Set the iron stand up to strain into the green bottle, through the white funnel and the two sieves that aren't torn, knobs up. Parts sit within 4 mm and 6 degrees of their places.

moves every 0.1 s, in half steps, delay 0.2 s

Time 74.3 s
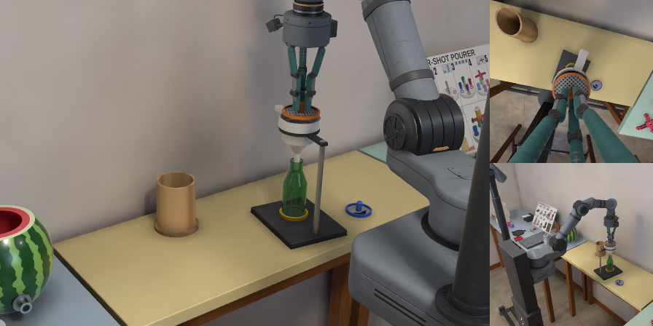C525 R534632614500600499497501600013e557551560

hold
R498502500500502500500
hold
R500500500
hold
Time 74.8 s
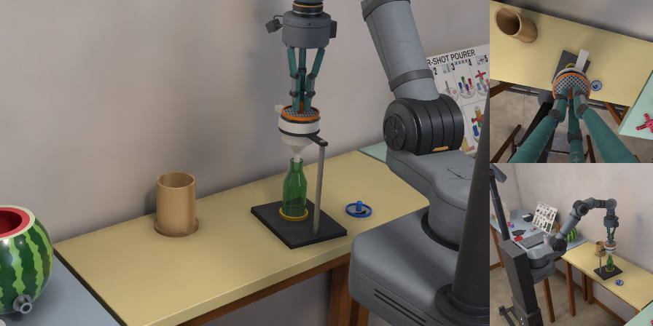C525 R534632614500600499498501600013e557551560

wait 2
R500504502
R500508502502500498500
R500510502
R498508500
R500510500
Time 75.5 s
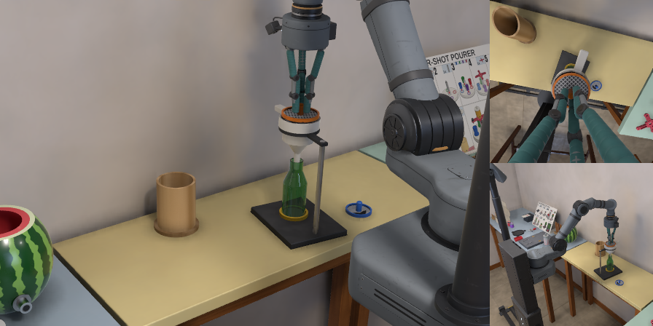C525 R534634614501600500497500600013e556551560

R500510500
R500510500
R500510500
R500510500
R500510500
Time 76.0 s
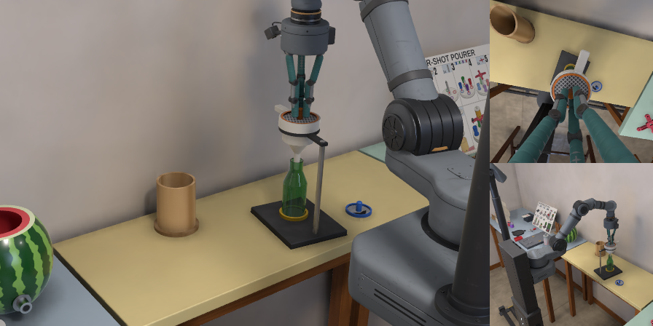C525 R534636614501600500497500600013e556551561

R500510500
R500508500
hold
hold
R500500500500500500511
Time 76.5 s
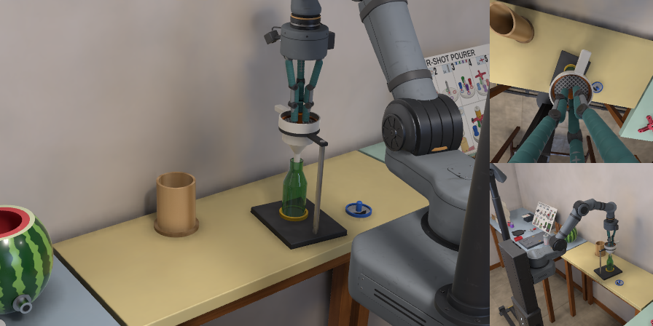C525 R534638614500600500498500600013e556552561

hold
hold
hold
R500498500
R500484500
R502466498
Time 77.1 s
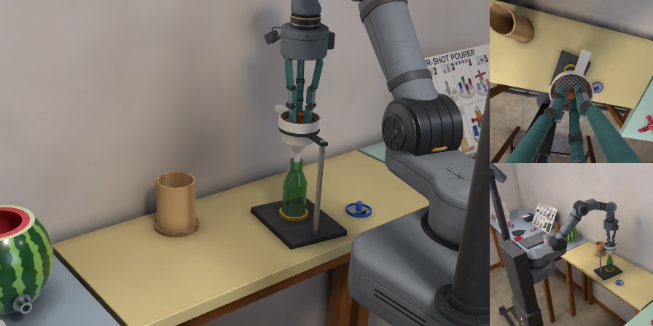C525 R534638614500600500498500600024e556552561

R506444488
R513430472
R524436443
R534452421
R537466415
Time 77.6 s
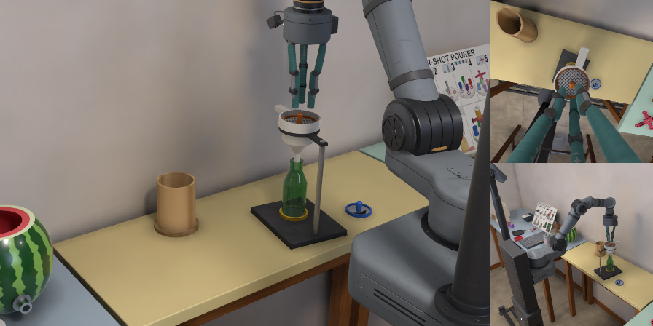C525 R536625610500600501497499600024e560545553

R536474421
R528482439
R519488459
R509496480
R502500494
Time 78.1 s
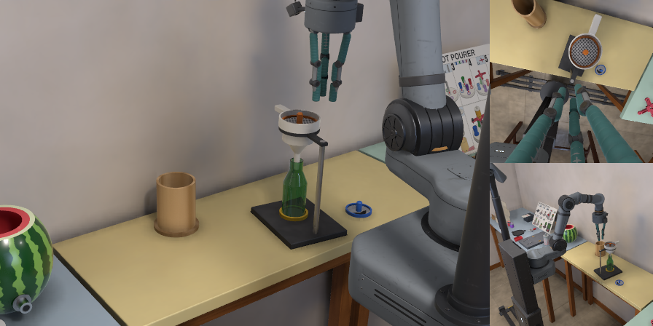C525 R544617591500600501497499600024e567536535

hold
hold
hold
hold
hold
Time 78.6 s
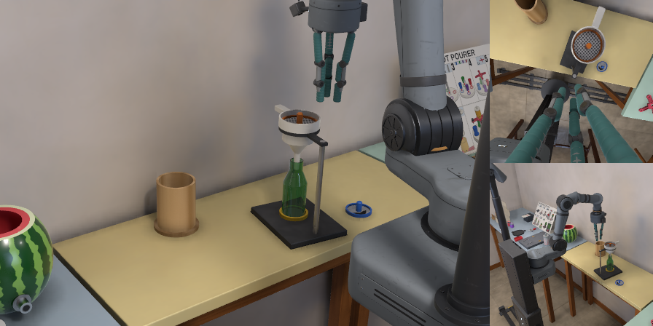C525 R545617589500600500497500600024e567536535

hold
hold
hold
hold
hold
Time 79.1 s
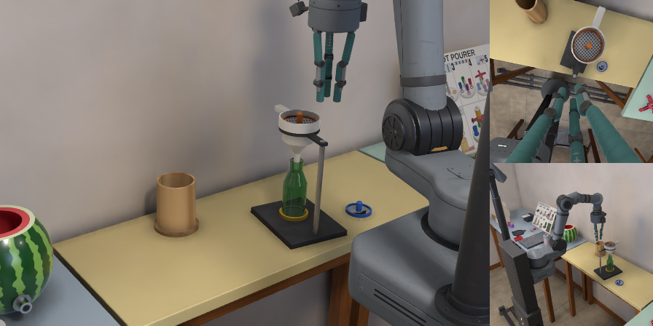C525 R545617589500600500497500600024e567536535

hold
hold
hold
hold
hold
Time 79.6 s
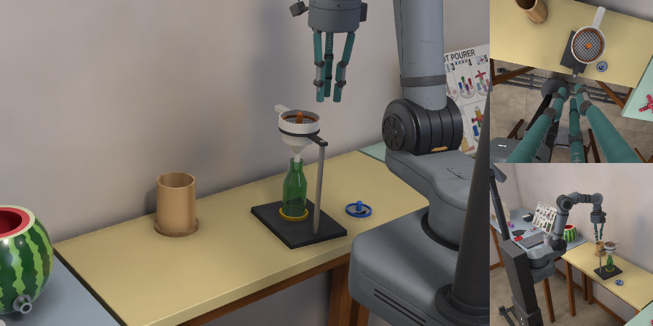C525 R545617589500600500497500600024e567536535

done
